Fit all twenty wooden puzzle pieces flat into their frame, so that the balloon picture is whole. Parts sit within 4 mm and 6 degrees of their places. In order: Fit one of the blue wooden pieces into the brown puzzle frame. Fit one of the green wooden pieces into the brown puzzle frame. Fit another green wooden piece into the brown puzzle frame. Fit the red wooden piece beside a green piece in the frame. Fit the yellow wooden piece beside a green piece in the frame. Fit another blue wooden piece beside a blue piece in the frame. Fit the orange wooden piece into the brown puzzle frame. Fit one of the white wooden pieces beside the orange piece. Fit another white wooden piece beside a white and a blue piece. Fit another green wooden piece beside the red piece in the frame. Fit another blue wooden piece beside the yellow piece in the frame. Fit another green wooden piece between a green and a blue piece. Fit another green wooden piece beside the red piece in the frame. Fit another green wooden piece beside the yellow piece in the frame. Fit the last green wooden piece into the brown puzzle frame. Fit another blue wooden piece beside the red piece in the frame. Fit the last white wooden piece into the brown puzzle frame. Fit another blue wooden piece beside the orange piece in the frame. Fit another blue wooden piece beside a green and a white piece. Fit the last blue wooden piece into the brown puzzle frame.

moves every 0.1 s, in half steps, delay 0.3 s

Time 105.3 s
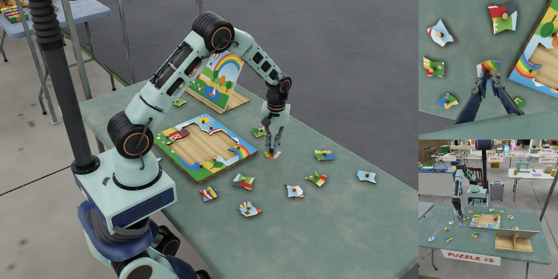C537 R544740552498600504401497510012e496609509

R400498577511420502500
R413500568510430500500
R426502554508440501500
R447508539507456503500
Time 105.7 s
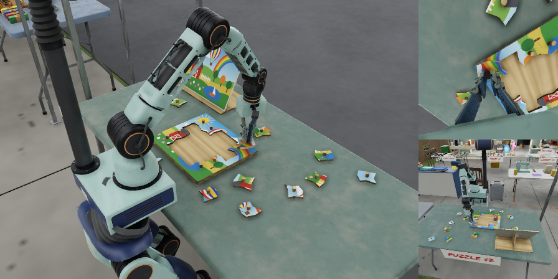C537 R522739569493600507413497450012e494608512

R467516526506470501500
R486526512504484499500
R495532503
R500528500
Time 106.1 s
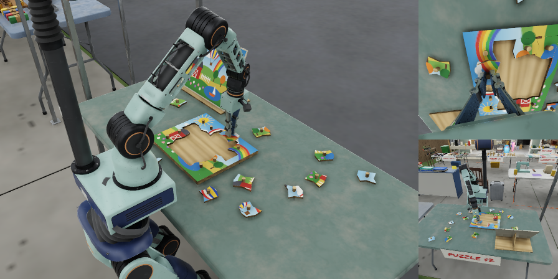C537 R510741579490599508436500423012e494610515

R503516500
R502506499
hold
hold
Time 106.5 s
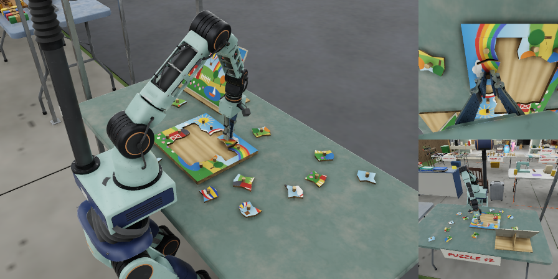C537 R509747579490599509438501422012e496613517

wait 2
R498502501
R500506503500502500500
R500508503
R498508501
